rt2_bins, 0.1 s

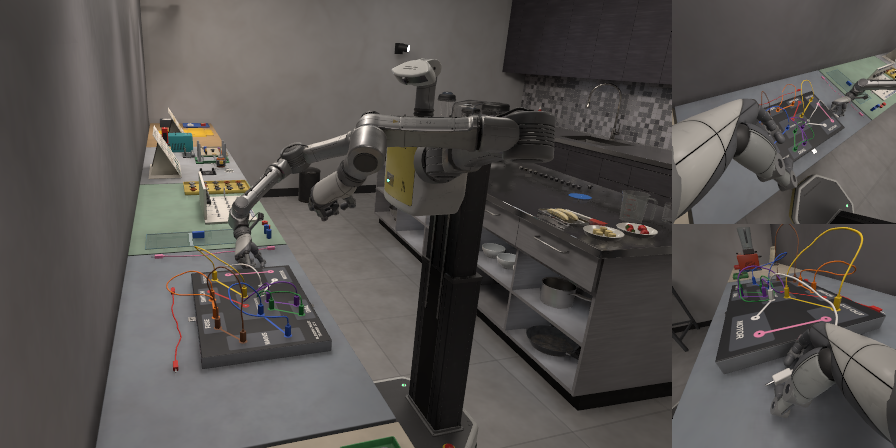R 547 -199 5, -51 34 -79, 56 83 -1, 19, tips 16 26 122, 18 75 123, 7 47 80, -11 44 71. L 465 371 403, -42 -54 -73, -90 29 31, 14, tips 16 -29 122, 18 -72 124, 7 -47 80, -11 -43 71. Base. Camera 841 1479 759, -31 -90 -32, -95 31 4

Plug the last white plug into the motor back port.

0 128 128 127 128 128 128 225 128 129 128 128 128 128 128 128 128 128 128 128 128 128 128 128 128 128 220 128 128 128 128 128 128 128 128 128 128 128 128 128 128 128
